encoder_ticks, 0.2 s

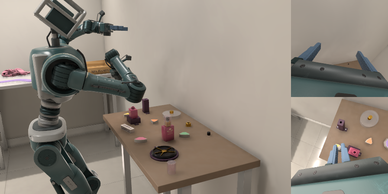R joints 70 6 -68 116 -129 100 57, 383 96 197, 40 32 -86, 62 -78 0, 11. L joints 7 103 35 141 67 -40 -112, 403 204 501, 91 -40 -7, -40 -91 11, 110. Torso joints 422. Base. Camera 54 -1486 595, 25 93 -28, 96 -27 -4
2849,2112,1269,3363,581,3184,2692,11,2132,3216,2451,3651,2811,1591,777,110,422,0,0,2048

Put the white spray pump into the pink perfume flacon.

2840,2169,1287,3403,597,3181,2674,9,2131,3217,2451,3652,2811,1592,778,110,422,0,0,2048
